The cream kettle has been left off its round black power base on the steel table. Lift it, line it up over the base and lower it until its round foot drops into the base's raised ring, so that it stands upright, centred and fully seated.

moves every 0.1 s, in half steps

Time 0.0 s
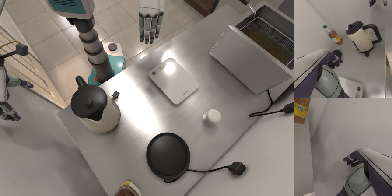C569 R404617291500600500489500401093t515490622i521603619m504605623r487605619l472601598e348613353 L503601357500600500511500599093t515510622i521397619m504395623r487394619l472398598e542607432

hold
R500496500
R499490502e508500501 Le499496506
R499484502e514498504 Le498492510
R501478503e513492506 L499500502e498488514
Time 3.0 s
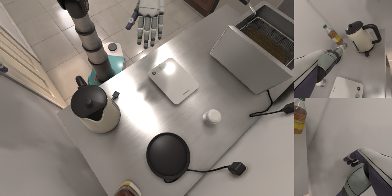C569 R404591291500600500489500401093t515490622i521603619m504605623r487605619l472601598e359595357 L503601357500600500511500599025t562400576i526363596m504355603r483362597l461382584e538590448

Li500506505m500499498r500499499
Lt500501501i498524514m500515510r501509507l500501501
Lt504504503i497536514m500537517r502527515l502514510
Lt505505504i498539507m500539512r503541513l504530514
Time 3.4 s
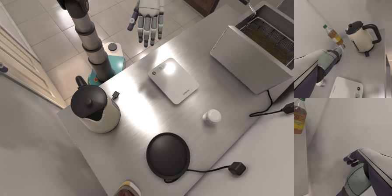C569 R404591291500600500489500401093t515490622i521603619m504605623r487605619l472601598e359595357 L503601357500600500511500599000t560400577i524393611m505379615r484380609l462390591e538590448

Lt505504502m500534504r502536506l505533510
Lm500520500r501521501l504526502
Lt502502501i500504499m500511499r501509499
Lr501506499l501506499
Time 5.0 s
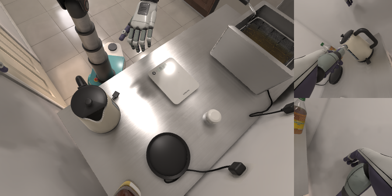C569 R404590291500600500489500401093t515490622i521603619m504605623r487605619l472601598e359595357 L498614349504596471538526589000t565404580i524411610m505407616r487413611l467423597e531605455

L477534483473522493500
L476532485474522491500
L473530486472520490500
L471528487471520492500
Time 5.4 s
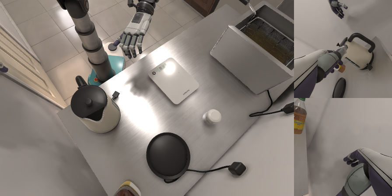C569 R404590291500600500489500401093t515490622i521603619m504605623r487605619l472601598e359595357 L492621345504587450554540574000t565404580i524411610m505407616r487413611l467423597e525612460

L470526489469520491500
L469526491469518491500
L468524493469516491500
L464520493469516491500e501490513
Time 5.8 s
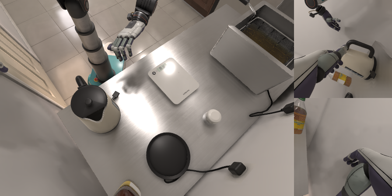C569 R404590291500600500489500401093t515490622i521603619m504605623r487605619l472601598e359595357 L485626342502572431566551555000t565404580i524411610m505407616r487413611l467423597e520615465

L463516495470516494500e517470505
L469512495474512495500e535450494
L477510497478508495500e558422477
L479510498480506496500e582382442
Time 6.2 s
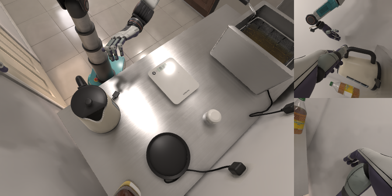C569 R404591291500600500489500401093t515490622i521603619m504605623r487605619l472601598e359595357 L479628341499558418572558539000t565404580i524411610m505407616r487413611l467423597e527604464

L471510496473506497500e566410428
L460508496466510498500e525484448
L459504500465510500500e499530467
L458504501464508502500e496538468
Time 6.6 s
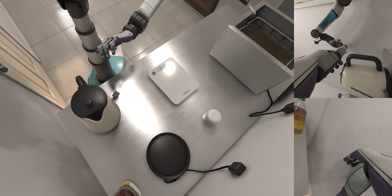C569 R404590291500600500489500401093t515490622i521603619m504605623r487605619l472601598e359595357 L470630340493536407574565519000t565404580i524411610m505407616r487413611l467423597e535596452

L461506500465504505500e494542465
L463504499466504507500e485550469
L463502499465504511500e479558473
L464502502466502513500
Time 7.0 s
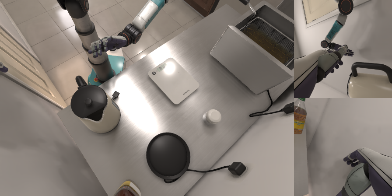C569 R404590291500600500489500401093t515490622i521603619m504605623r487605619l472601598e359595357 L461630340489508401569572499000t565404580i524411610m505407616r487413611l467423597e532608445

L469502502469500517500
L471500502470500518500
L473498501472500520500
L476498500473500523500
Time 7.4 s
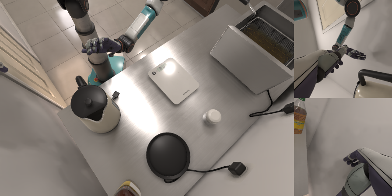C569 R404590291500600500489500401093t515490622i521603619m504605623r487605619l472601598e359595357 L455629341491484402558580481000t565404580i524411610m505407616r487413611l467423597e523623443

L476500500475500526500
L478498499477498527500
L482498501477498527500
L485498500477498527500
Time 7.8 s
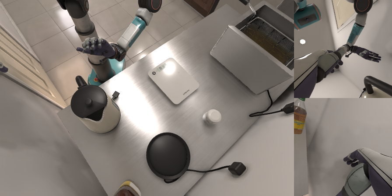C569 R404590291500600500489500401093t515490622i521603619m504605623r487605619l472601598e359595357 L451628341497465406540585467000t565404580i524411610m505407616r487413611l467423597e510636439

L486498498479498528500
L487498499482500531500
L489498500484500532500
L489498500484500532500
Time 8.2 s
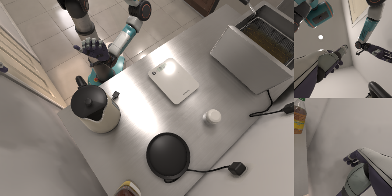C569 R404590291500600500489500401093t515490622i521603619m504605623r487605619l472601598e359595357 L449627341508453412519587455000t565404580i524411610m505407616r487413611l467423597e497645435

L491498500484500532500e448526475
L494498499484500532500
L494498498486500531500
L494498498487500534500
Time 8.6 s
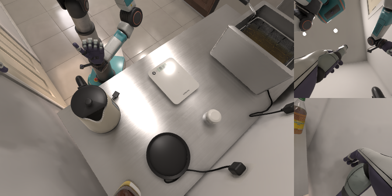C569 R404590291500600500489500401093t515490622i521603619m504605623r487605619l472601598e359595357 L448627341520446418497583445000t565404580i524411610m505407616r487413611l467423597e485650429

L494498498487500534500
L496498498489502535500
L498498499489502535500
L500498500489502535500
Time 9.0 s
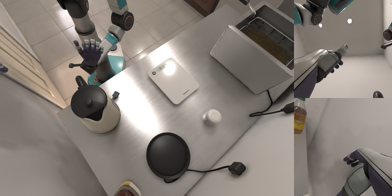C569 R404590291500600500489500401093t515490622i521603619m504605623r487605619l472601598e359595357 L448627341534447422475574438000t565404580i524411610m505407616r487413611l467423597e473654426

L501498498489504535500
L499498497492504534500
L501498498492504534500e464504487
L503498499491504535500
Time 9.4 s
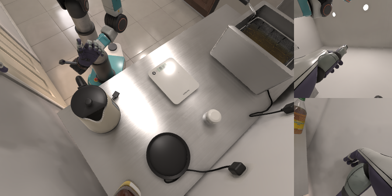C569 R404591291500600500489500401093t515490622i521603619m504605623r487605619l472601598e359595357 L448627340545452425455560434000t565404580i524411610m505407616r487413611l467423597e464655423

L503498497491504535500
L503498499491504535500
L503498499494506534500
L505498498494506534500
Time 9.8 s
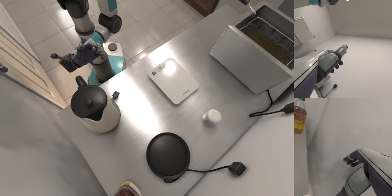C569 R404590291500600500489500401093t515490622i521603619m504605623r487605619l472601598e359595357 L449627339554461425438542434000t565404580i524411610m505407616r487413611l467423597e456655422

L507498499494506534500
L505498498494506534500e478500499
L505500498494508534500
L505498498493508532500e493498495
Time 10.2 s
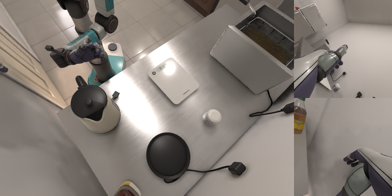C569 R404590291500600500489500401093t515490622i521603619m504605623r487605619l472601598e359595357 L451627339558472424426520436000t565404580i524411610m505407616r487413611l467423597e451655423

L506498501495506526500
L504498500498504521500
L503500499
L500500500499500502500
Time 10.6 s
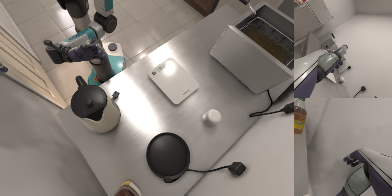C569 R404590291500600500489500401093t515490622i521603619m504605623r487605619l472601598e359595357 L452627338560478423422510438000t565404580i524411610m505407616r487413611l467423597e450655423

hold
hold
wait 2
L500500480502498505500e504498471
L501502457502496510500e497494446
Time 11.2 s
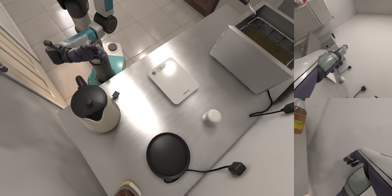C569 R404590291500600500489500401093t515490622i521603619m504605623r487605619l472601598e359595357 L452628337560479423423509437000t565404580i524411610m505407616r487413611l467423597e450654420

L498504438502494510500e493488425
L494506430504492511500e494482413
L490502428e493478416
L487500433503498503500e489476430
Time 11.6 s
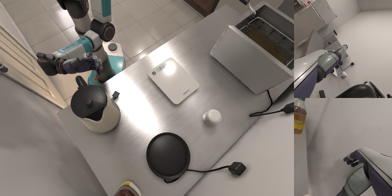C569 R404591291500600500489500401093t515490622i521603619m504605623r487605619l472601598e359595357 L450629322565485426425505434000t565404580i524411610m505407616r487413611l467423597e448651402

L488500442501500503500e490476443
L491498450e491480455
L496498459e494484465
L500500470e497486472
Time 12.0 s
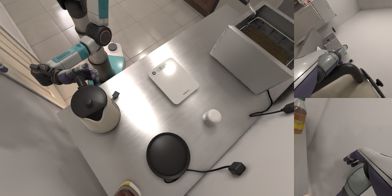C569 R404591291500600500489500401093t515490622i521603619m504605623r487605619l472601598e359595357 L448629310566485426426504433000t565404580i524411610m505407616r487413611l467423597e446646391

L501500483
hold
hold
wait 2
Li499505499m500506500r500506499l501505499
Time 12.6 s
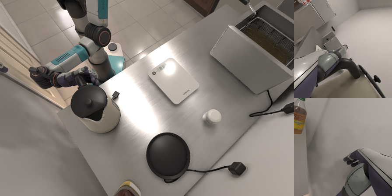C569 R404591291500600500489500401093t515490622i521603619m504605623r487605619l472601598e359595357 L448629308565486426425504434000t565404580i524411610m505407616r487413611l467423597e446645389

Li499515497m500517497r501516497l502513497
Li499515497m500517497r501516496l502512497
Li499515496m500516495r501515495l501512496
Li499514494m500515493r501514494l501512495
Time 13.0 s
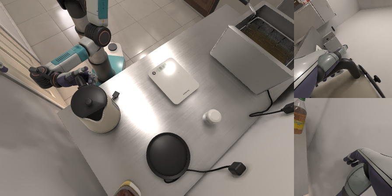C569 R404591291500600500489500401093t515490622i521603619m504605623r487605619l472601598e359595357 L448629308565486426425504434000t565404580i522428607m505426612r488431607l470437593e446645389

Li499513493m500514492r501514493l501511494
Li500512492m500513492r500513492l502510493
Li500511491m500512491r500511491l502509493
Li500512490m500513489r500512489l501510492
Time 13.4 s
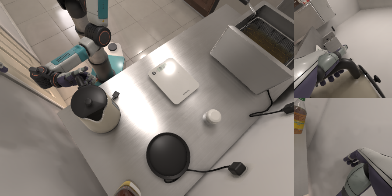C569 R404590291500600500489500401093t515490622i521603619m504605623r487605619l472601598e359595357 L448629308565486426425504434000t565404580i522445597m504444602r488448597l472451585e446645389

Li500512489m501513488r501512488l501510491
Li500512487m500513486r500512487l501510489
Li500505495m500506494r500505494l501504495
Lt499500500i499500500m500500499r500499500l500499500
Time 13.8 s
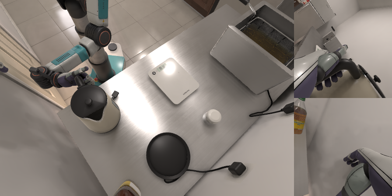C569 R404590291500600500489500401093t515490622i521603619m504605623r487605619l472601598e359595357 L449629308565486426425504434000t565404580i522458585m505459587r489462583l473462574e446645389

Li500500499m500500499r500500499l500499500
hold
L499498502t498499500m500501498r500500499l500500499
Lt496498499m500501498r500500499
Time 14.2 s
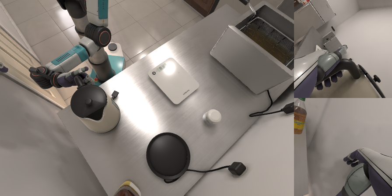C569 R404591291500600500489500401093t515490622i521603619m504605623r487605619l472601598e359595357 L449629308565486426425504434000t563404580i522457585m505459586r489461582l473461575e446645389

L499494502493502495500i500501498m500501498r500500498
L501488503487504490500m500501498e505504504
L502478505485504489500m500500498e505504504
L503466503487502490500t498499500i500501497m500501497r500501497l500501499e503502503
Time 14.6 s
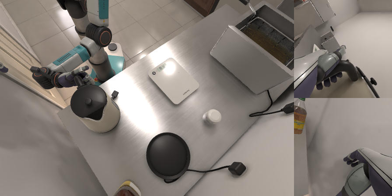C569 R404591291500600500489500401093t515490622i521603619m504605623r487605619l472601598e359595357 L449627308563477426424504435000t560402579i521458585m505460584r489461581l473461574e447645390

L507444503491498496500t497499499i500501498r500500498l500500499
L514426502495496502500t496498499i500501497m500501497r500501498
L532428492497498503500m500501497r500501498l500500499
L555442478497500503500t498499500i500501496m500501497r500501498
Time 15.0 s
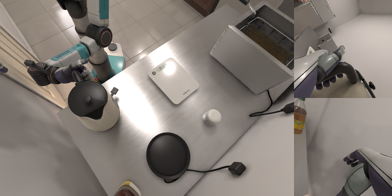C569 R404590291500600500489500401093t515490622i521603619m504605623r487605619l472601598e359595357 L453615307564477427425503434000t556400578i521458587m505461581r489462578l473461573e448645389

L576464465496502500500i500502492m500501495r500501496l500501498
L587482461494504499500t499500500m500501495r500501496e556492483
R498498504 L592494459494504498500m500501495r500501496l500501498e561492485
L591494457494506498500i501502493m500501495r500501496l500501498e557490485
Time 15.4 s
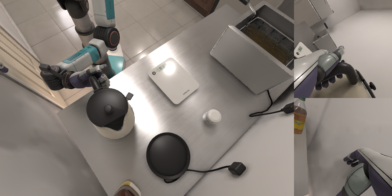C569 R404591291500600500489500401093t515490622i521603619m504605623r487605619l472601598e359595357 L471611298563478426424502435000t554400578i521459585m505462578r489464575l473462571e459643385

L589496456494506498500r500501496e551488487
L591496457496506498500i501502493m500501495r500501496l500501498e549484487
R498498504 L592496459496506500500r500501496e549482487
L594496460494506499500m500501495r500501496l500501498e548482484
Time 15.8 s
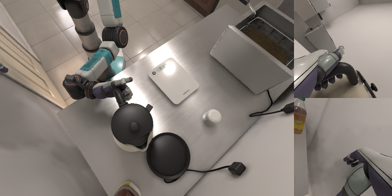C569 R404591291500600500489500401093t515490622i521603619m504605623r487605619l472601598e359595357 L491612288559478423421502439000t554400578i521461585m505463577r489466572l473463569e470640382

L592494459494506499500i500502493m500501495r500500496e545478482
L592494459496506500500r500500496l500501498e543474482
L592494459m500501495r500500496e540470478
L588496462496504498500i501501493l500500498
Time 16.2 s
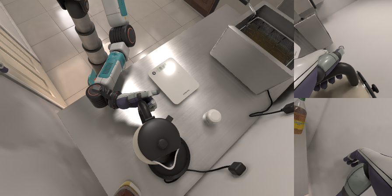C569 R404591291500600500489500401093t515490622i521603619m504605623r487605619l472601598e359595357 L512613277556477420419502442000t554400578i521462584m505463577r489467571l473464567e479635378

L576494465496506498500r500500496l500500498
L564492473m500501494
L547490481494502499500i501501493r500500496
L532490488l500500498
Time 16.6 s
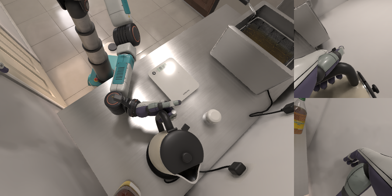C569 R404591291500600500489500401093t515490622i521603619m504605623r487605619l472601598e359595357 L526613270554477419417503444000t554400578i521462583m505464576r489467570l473464567e484630374

L516490494496502500500r500500496
Li500501493
Lr500500496l500500498
L498490506493500501500
